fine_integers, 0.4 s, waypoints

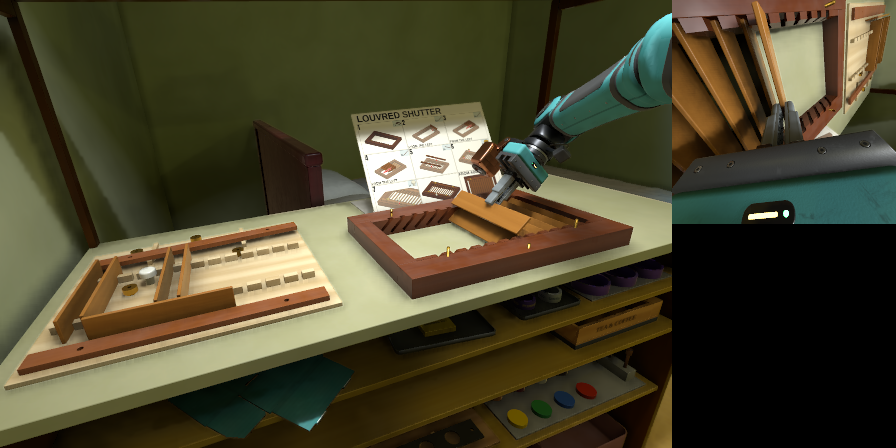R 689 -44 80, -18 68 -71, -18 68 71, 5. Base. Camera -43 322 346, 93 -2 -37, -4 -100 -7
68933,-4397,8014,3651,-27882,-11520,491,0,0,0

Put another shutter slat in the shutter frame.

68552,-3584,7160,3651,-27878,-11528,0,2,-2,2
